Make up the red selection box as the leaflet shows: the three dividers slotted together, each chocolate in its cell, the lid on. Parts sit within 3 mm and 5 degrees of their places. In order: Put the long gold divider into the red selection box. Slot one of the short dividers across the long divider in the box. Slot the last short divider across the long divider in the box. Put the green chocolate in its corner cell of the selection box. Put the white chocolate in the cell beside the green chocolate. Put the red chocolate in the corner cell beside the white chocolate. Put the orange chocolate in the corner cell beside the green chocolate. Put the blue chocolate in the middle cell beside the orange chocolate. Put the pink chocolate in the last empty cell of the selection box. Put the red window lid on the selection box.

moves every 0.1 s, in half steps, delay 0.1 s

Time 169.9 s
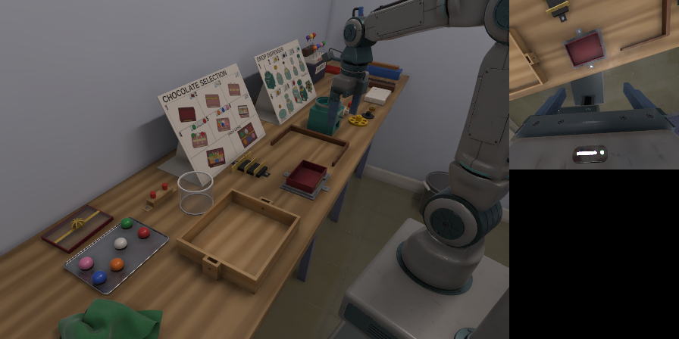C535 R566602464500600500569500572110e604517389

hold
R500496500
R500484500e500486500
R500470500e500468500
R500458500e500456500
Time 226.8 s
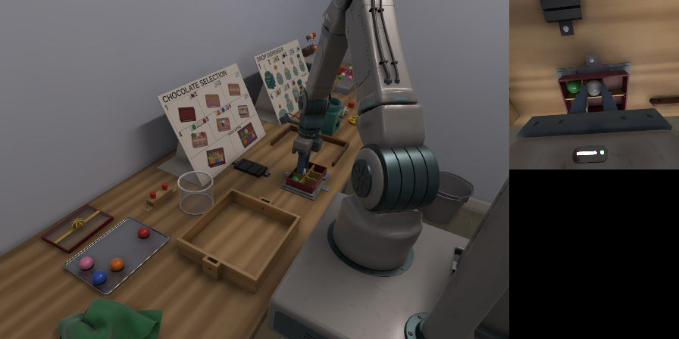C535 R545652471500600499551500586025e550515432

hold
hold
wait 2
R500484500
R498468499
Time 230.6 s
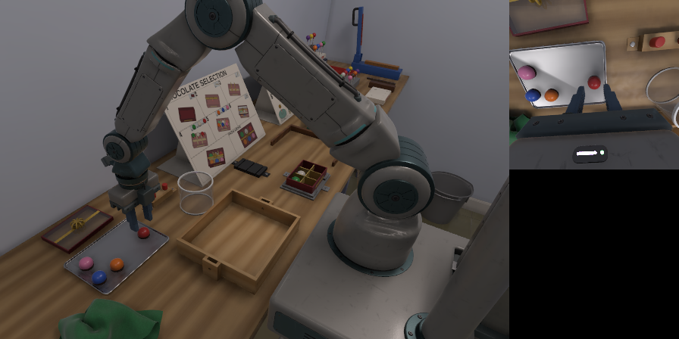C535 R436651401501600500551500586035e488523385

R500508500
R500516500
R502522501
R502522501500500500497
R499520502
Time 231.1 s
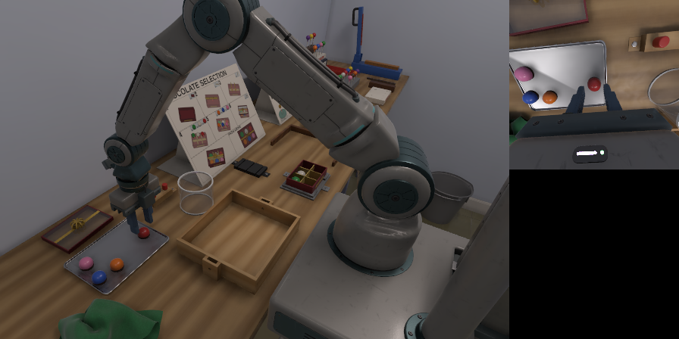C535 R436655401501600500551500586035e486526386

R499516502500500500497
R500510500
R501504498500500500497
R500500500
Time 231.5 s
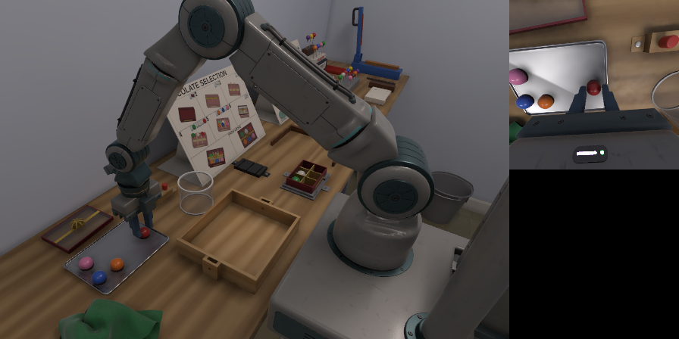C535 R436658402501600500551500586026e485527386

R502500501500500500497
hold
hold
R500484500
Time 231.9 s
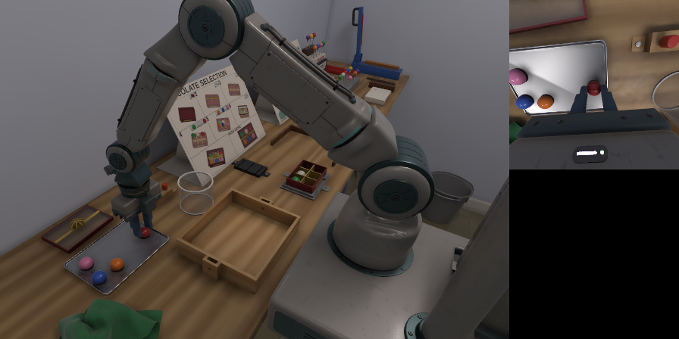C535 R436658402501600500551500586025e485527386

R500466500
R500440500
R502422501
R515420507
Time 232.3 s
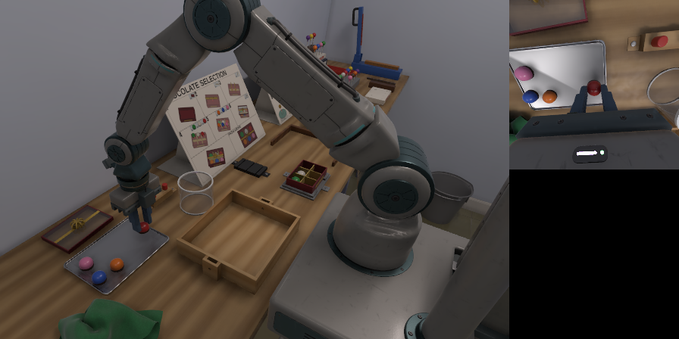C535 R436651402501600500551500586025e488523385

R532430517
R554440533
R571446545
R586456552
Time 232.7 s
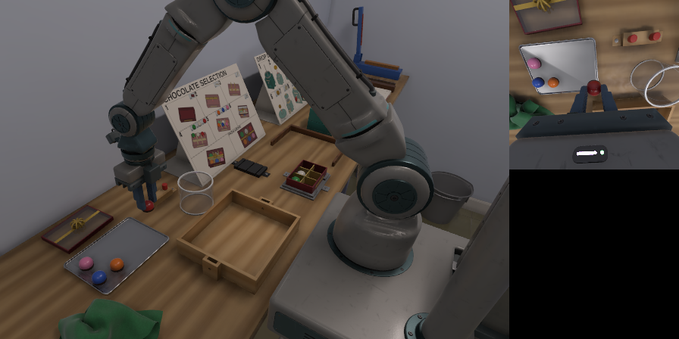C535 R442636405501600500551500586025e498512385

R591468556
R592478559
R591484561
R591490561
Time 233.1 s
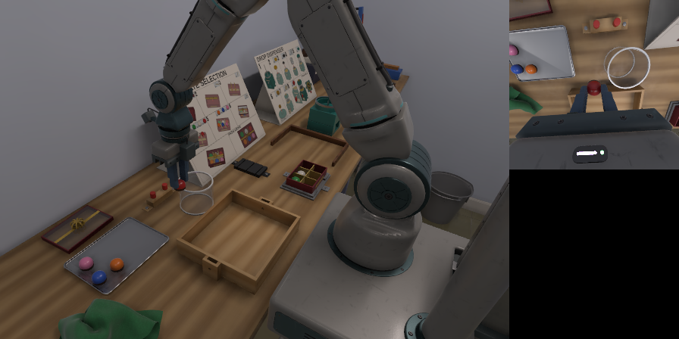C535 R461628417500600500551500586025e512503390

R591494562
R593496563
R593498563
R590500564
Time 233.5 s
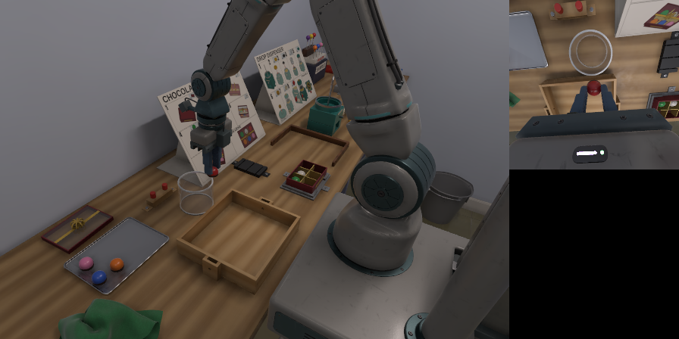C535 R480626430500600500551500586025e522499395

R590500564
R590502564
R593502563
R593504563
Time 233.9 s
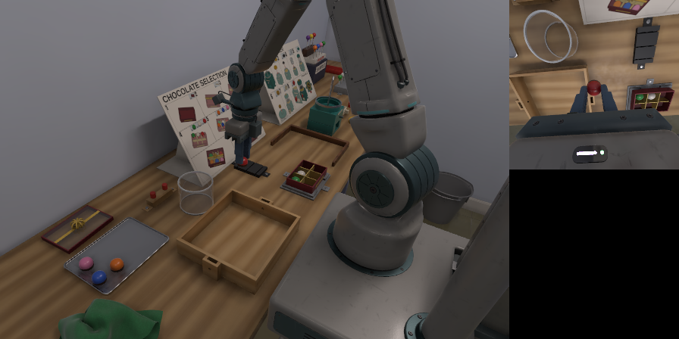C535 R501627445500600499551500586025e533498403

R590504564
R590506564
R590508564
R592510565
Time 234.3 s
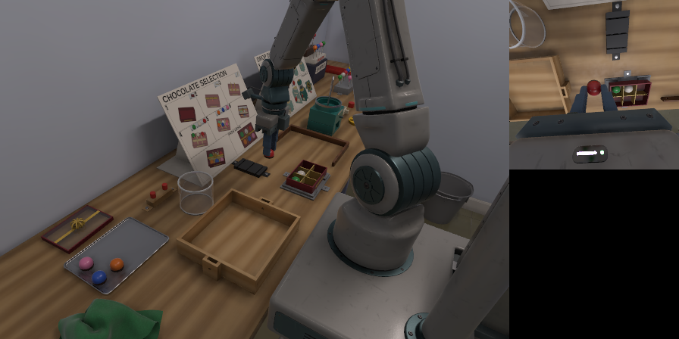C535 R518628457500600499551500586025e539499408

R591514562
R589520562
R585528560
R574540555
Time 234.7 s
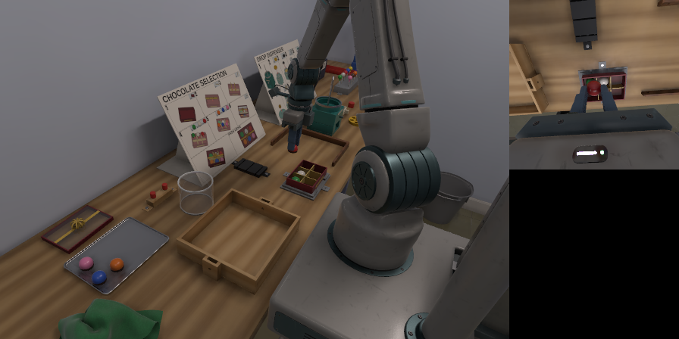C535 R537631471500600499551501586025e547503418

R559552543
R536554525
R516552510
R503546503
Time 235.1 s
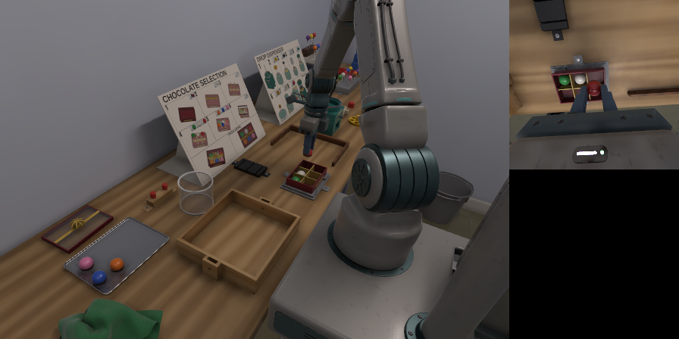C535 R550641480500600499551501586025e553510429

R499542502
R498536499
R498530499
R498516499
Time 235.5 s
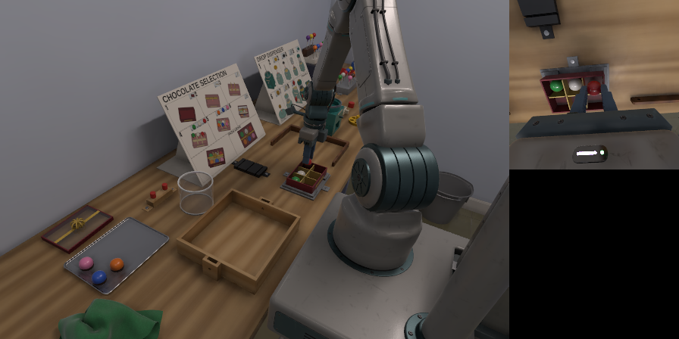C535 R550650480500600499551500586025e553516434

hold
hold
hold
hold
R500500500500500500510
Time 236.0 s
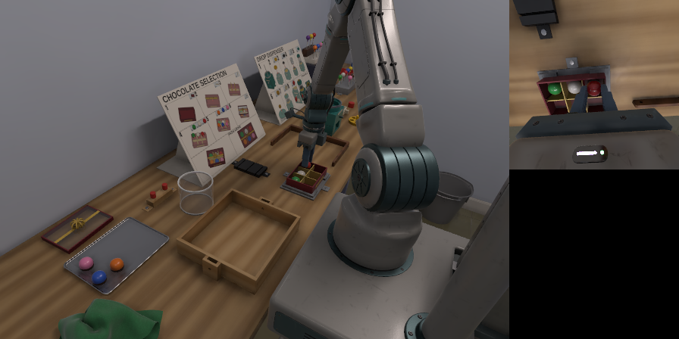C535 R550652480500600499551500586025e552517435

hold
hold
hold
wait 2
R500486500
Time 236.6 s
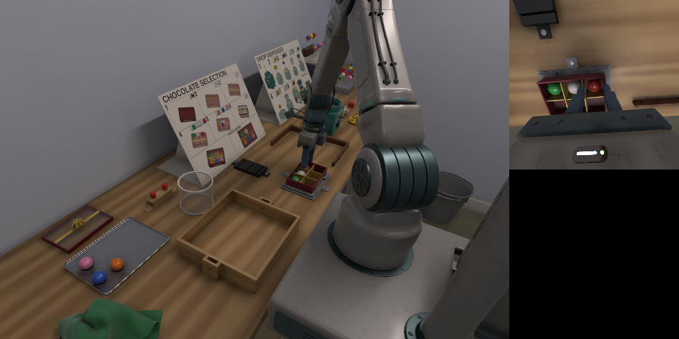C535 R550652480500600499551500586035e552517435

R501468498500502500500
R494454494500504500500
R484448486500506500500
R467446472500508500500
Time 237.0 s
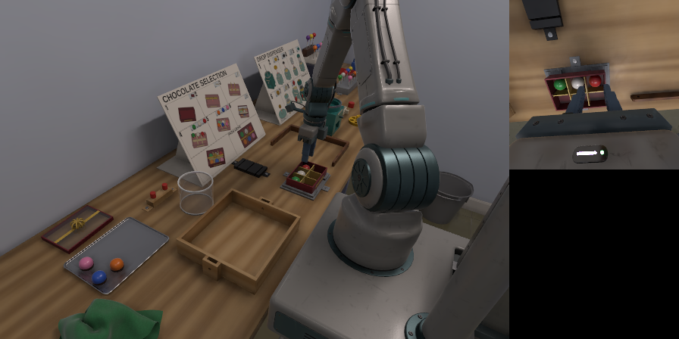C535 R549645479500600499552500585035e552514432

R453446459500510500500
R436454447500510500500
R426466439500510500500
R419478433500508500500
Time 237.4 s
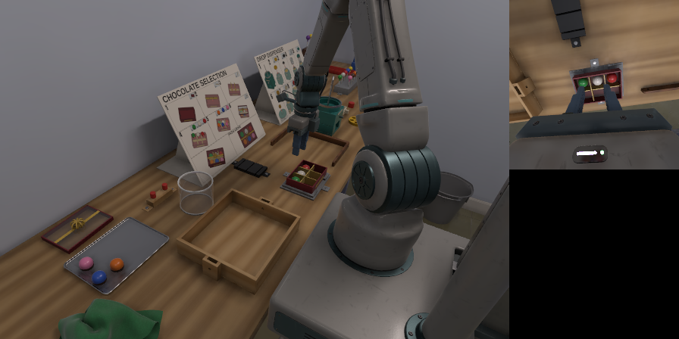C535 R538634470500600500558500581035e547505421

R416484431500510500500
R414488429500512500500
R414492429497516501500
R414494429497518501500
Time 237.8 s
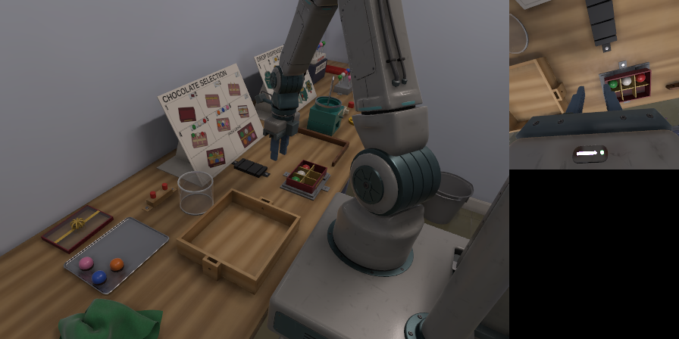C535 R521631455501600500565499576035e538500410

R416496429500516500500
R414496429500514500500
R414498429499514502500
R414498431499514502500
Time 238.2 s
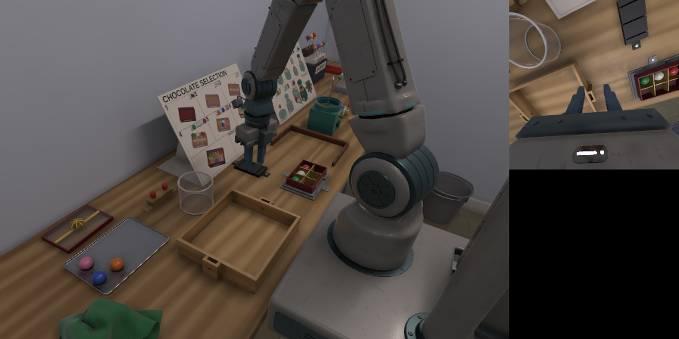C535 R503630440501600500573500568035e530498400

R414498431500514500500
R414498429500514500500
R415500427497514501500
R416502429497514501500
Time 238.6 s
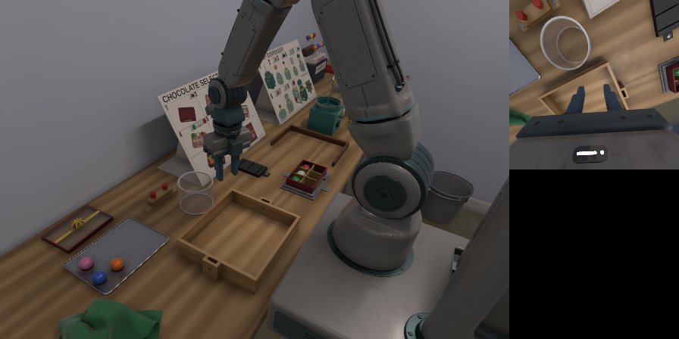C535 R485630425501600500580499560035e521498391

R414502429500514500500
R414502429500516500500
R417502428499516502500
R416502429499514502500
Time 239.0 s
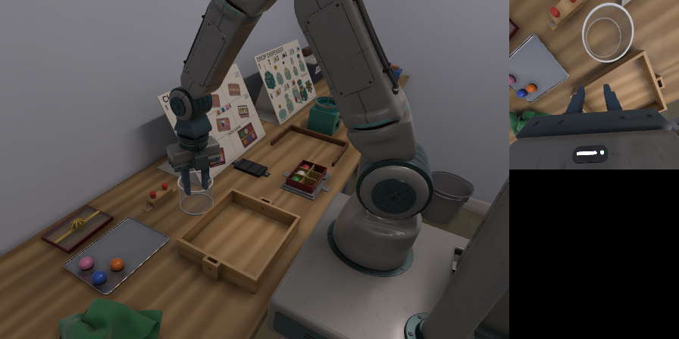C535 R467631410501600500586499550035e512501383

R416504429500512500500
R414508429500510500500
R416512429499508502500
R418516430499510502500
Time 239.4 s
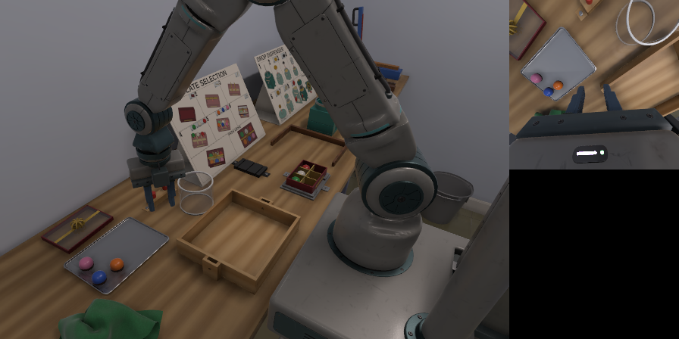C535 R449632395501600500590499543035e503505374

R420522431500510500500
R424534432500512500500
R431546441499514502500
R452556461499512502500
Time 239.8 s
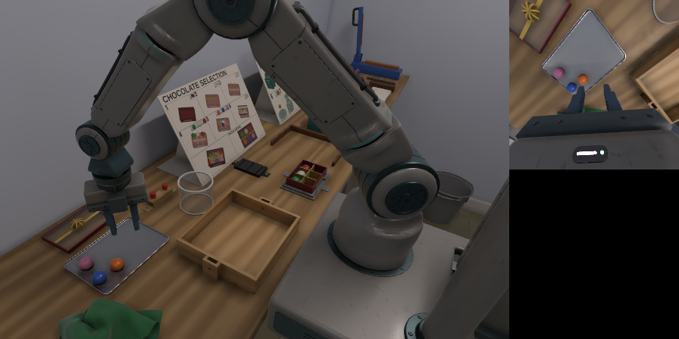C535 R433638380501600500594499535035e493514365

R474562478499508502500
R490554492
R498540499
R502520501
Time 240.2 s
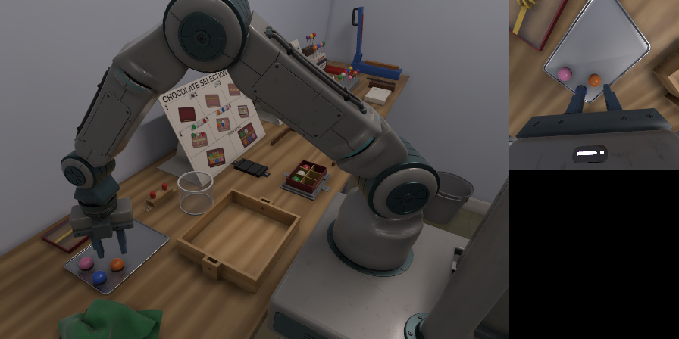C535 R427649376500600500595500530035e484524362

hold
hold
hold
hold
R499508502
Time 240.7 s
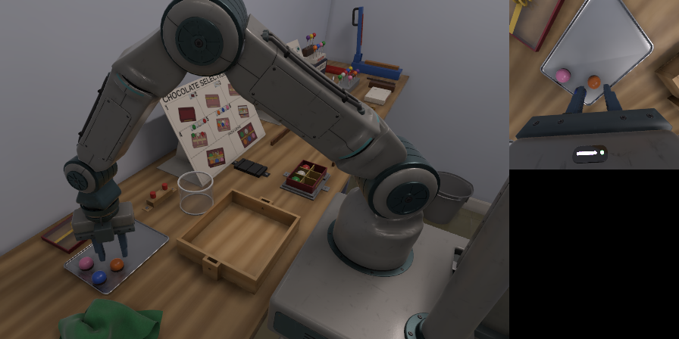C535 R428651376500600500595500530035e483525362

R499516502
R500522500
R502522501500500500497
R502520501
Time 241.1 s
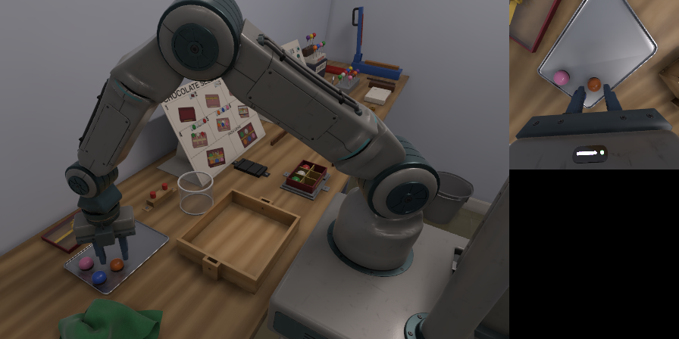C535 R427655376500600500595500531035e482527363

R499516502500500500497
R500510500
R500504500500500500497
hold
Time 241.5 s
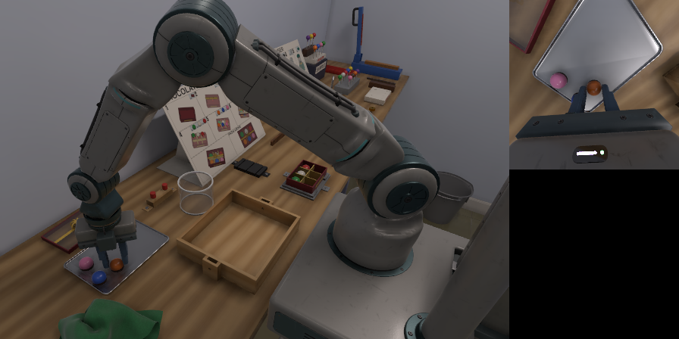C535 R428658376500600500595500531026e480529363

R500500500500500500497
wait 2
R500486500
R500468500
R500440500
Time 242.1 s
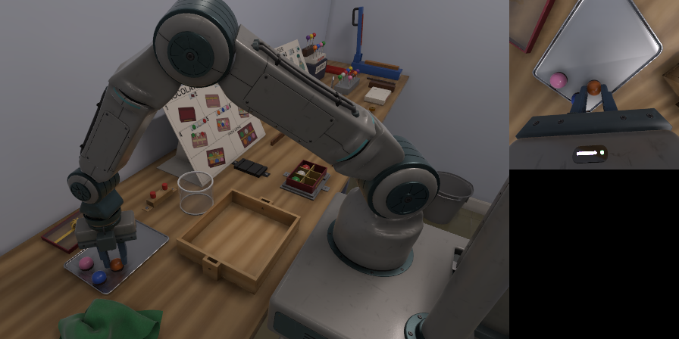C535 R427657376500600500595500531025e481529363

R504420501
R512418508500502500500
R526426517
R549440531
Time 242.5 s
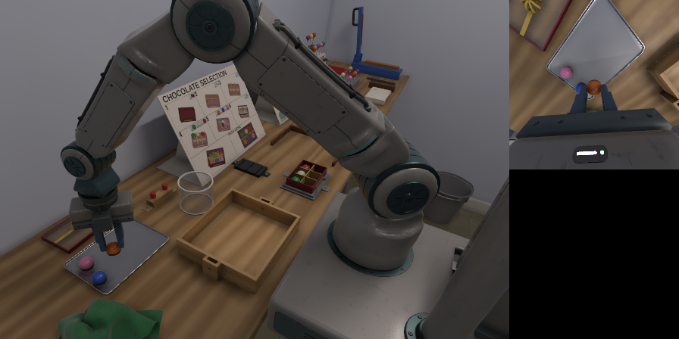C535 R428642376500600500595500530025e488519362

R569450545
R581464553
R587474555498502499500
R590482558
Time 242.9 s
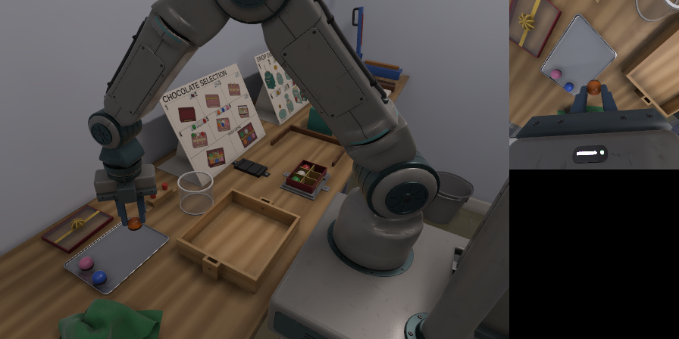C535 R441631385499600500595501530025e499508366

R590484558501502498500
R590488558
R590492558
R592494559
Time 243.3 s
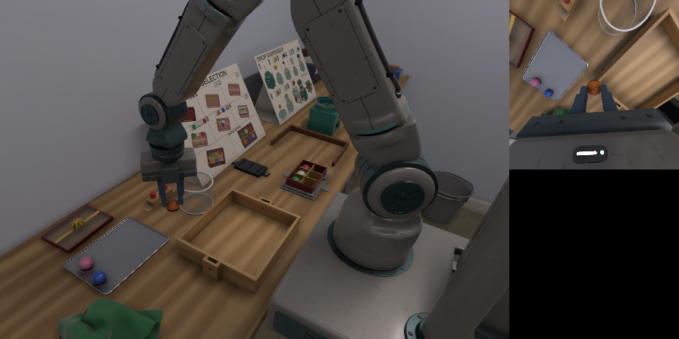C535 R460628397500600499596500528025e510500373

R592494559
R590496558
R590496558500502500500
R590498560
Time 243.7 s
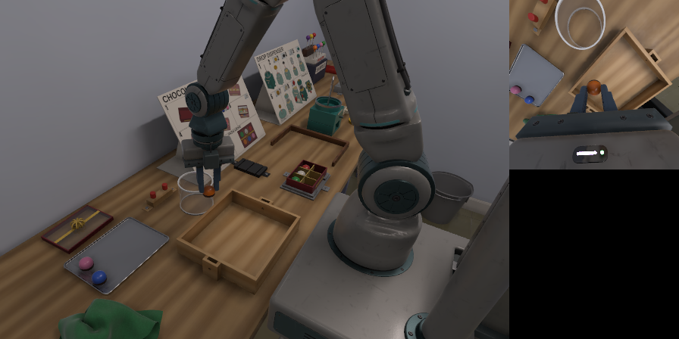C535 R480627409500600499596500528025e520496379

R592500559501502498500
R592502559
R590502558
R590502560
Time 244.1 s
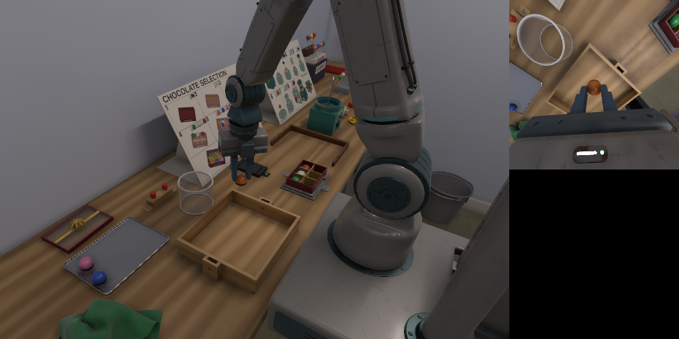C535 R499626422500600499596500527025e528493385

R591504561
R592508559500502500500
R590508560
R589510562
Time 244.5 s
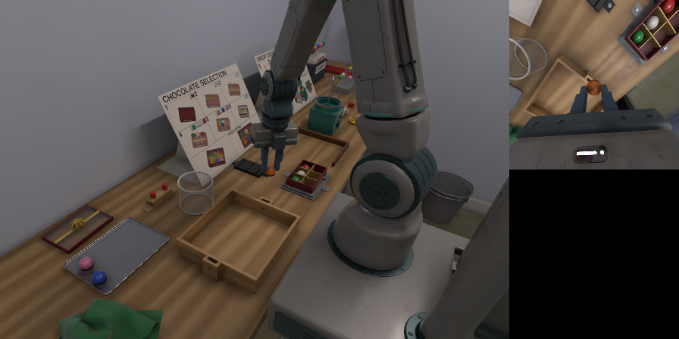C535 R520628436500600499596501527025e537494395

R589514562
R587524561501502498500
R581530559
R569544551
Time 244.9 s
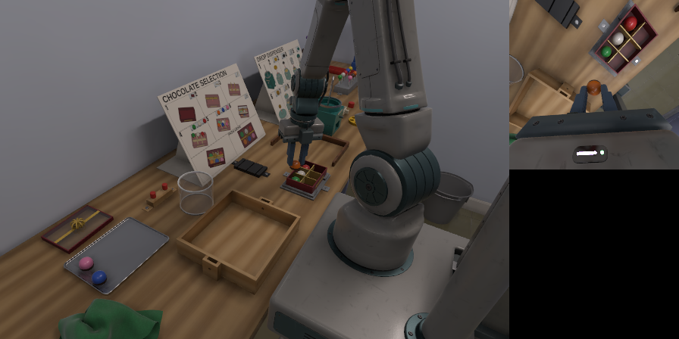C535 R536631447500600499597501526025e541496403

R555552542
R533554526
R513550511
R503544503
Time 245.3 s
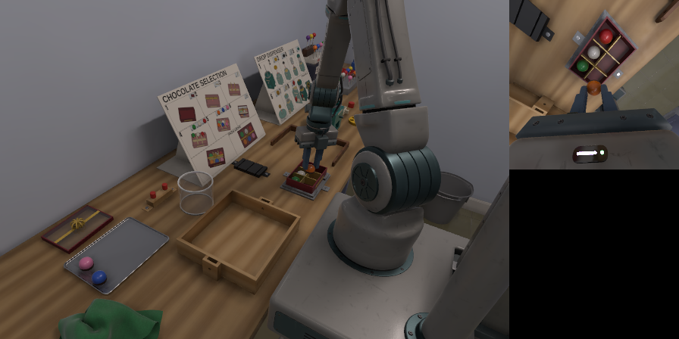C535 R548641456500600499597500526025e545503418

R500540500
R500534500
R498528499
R500516500
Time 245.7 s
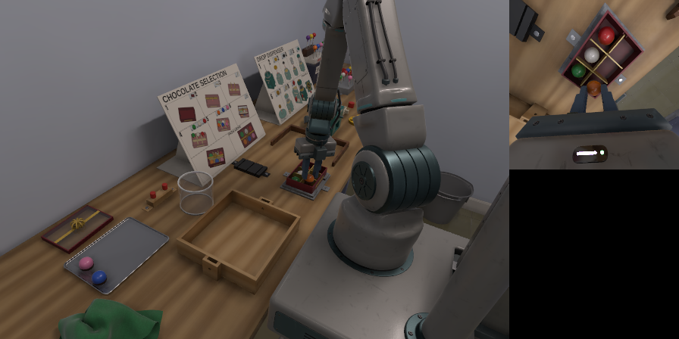C535 R549650457500600499597500526025e545509425

R500506500
hold
hold
R500500500500500500510
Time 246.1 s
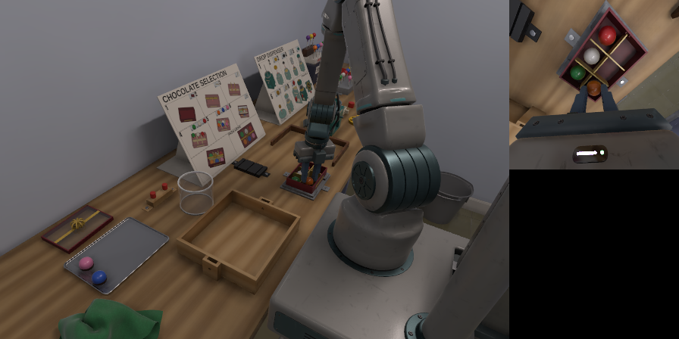C535 R549652457500600499597500526025e545510427

hold
hold
hold
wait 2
R500486500
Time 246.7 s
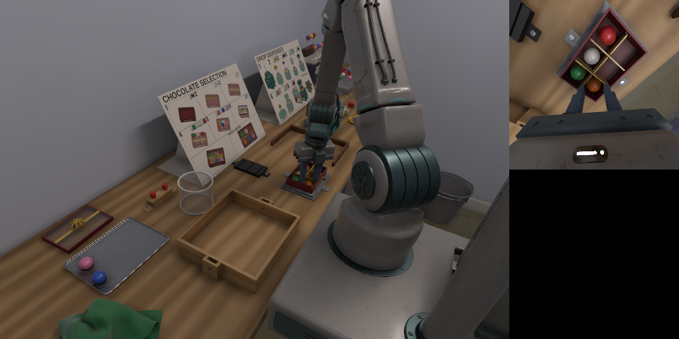C535 R549652457500600499597500526035e545510427

R499470497500498500500
R494456494500496500500
R485450489500494500500
R469446479500492500500
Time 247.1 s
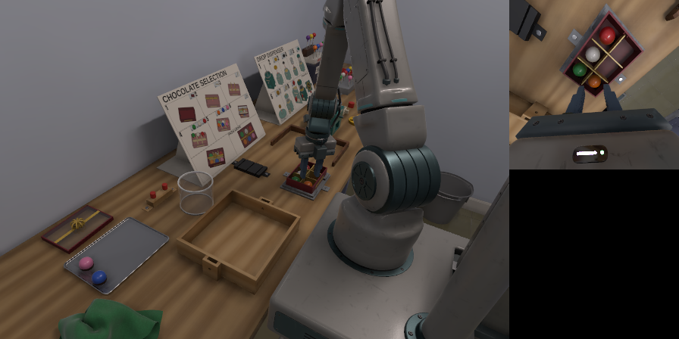C535 R548646456500600499596500527035e545507422

R453448465500492500500
R436458453500492500500
R423470447500492500500
R414480441500490500500
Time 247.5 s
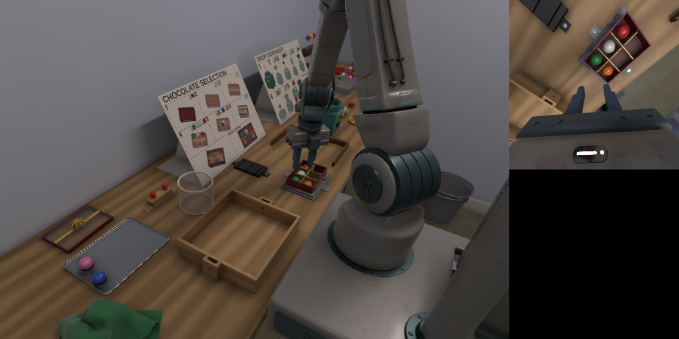C535 R539636449500600500595500533035e541499409

R411486438500488500500
R411488438500486500500
R411492438498484499500
R411494438498484499500
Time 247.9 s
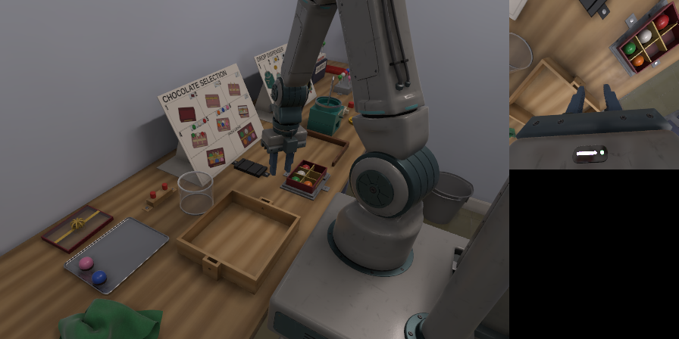C535 R521632436500600500591500540035e534496398

R411496438499486502500
R411496438499488502500
R411496438499488502500
R411498438500488500500
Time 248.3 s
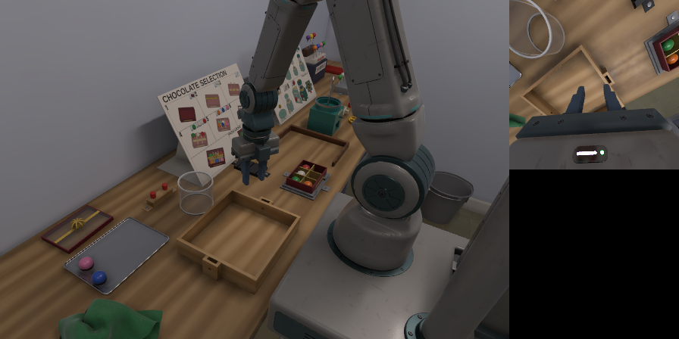C535 R502631423500600500587500550035e527495389

R411498438500486500500
R411498438499486502500
R411500438499486502500
R411502438500486500500
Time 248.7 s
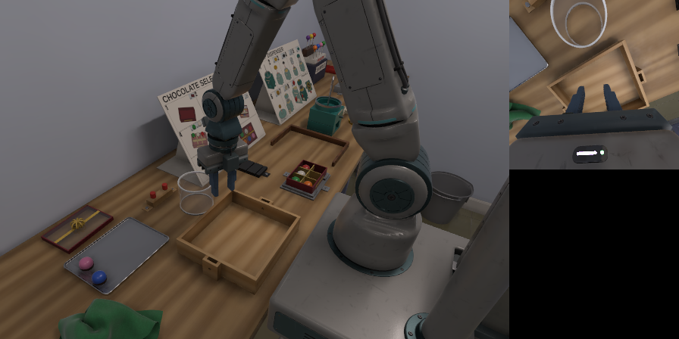C535 R483631410500600500581500558035e519497382

R411500438500486500500
R411500438500488500500
R411502438499490502500
R411504438497490501500
